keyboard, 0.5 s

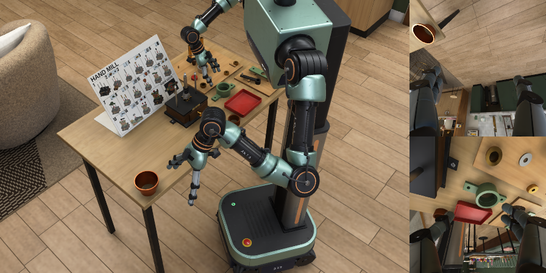R 15 1261 1575, 44 89 -11, 26 -1 96, 85, tips 0 -52 145, 12 51 146, -12 51 147. L -90 1031 781, -41 89 -19, 41 0 -91, 126, tips 0 75 145, 12 -74 147, -12 -74 147. Base. Camera 1382, -2 73 69, 100 2 0

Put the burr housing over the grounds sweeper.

R> d30 f35 w19 k3 e17 l6
